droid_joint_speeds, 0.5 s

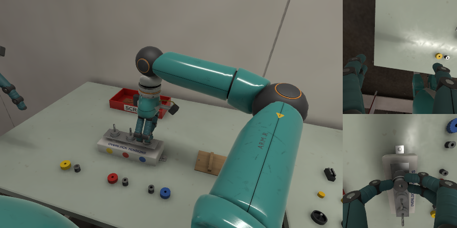R joints 125 58 -75 102 103 -92 -100, 501 -88 81, 1 2 -100, -99 12 -1, 20, tips 0 -20 129, 12 16 130, -12 20 131. L joints 150 98 -96 113 -64 101 -44, 430 318 180, 0 0 -100, 0 -100 0, 126, tips 0 75 145, 12 -74 147, -12 -74 147. Torso joints 340. Base. Camera 27 -204 482, 83 9 -55, 15 -99 6

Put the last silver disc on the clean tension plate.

[-0.01, -0.01, 0.00, 0.00, -0.01, 0.00, 0.01, 0.95, 0.000, 0.000, 0.000, 0.000, 0.000, 0.000, 0.000, 0.000, 0.000, 0.00, 0.00, 0.00, 0.00, 0.00, 0.00, 0.00, 0.00, 0.000, 0.000, 0.000, 0.000, 0.000, 0.000, 0.000, 0.000, 0.000, 0.000, 0.000, 0.000, 0.000]
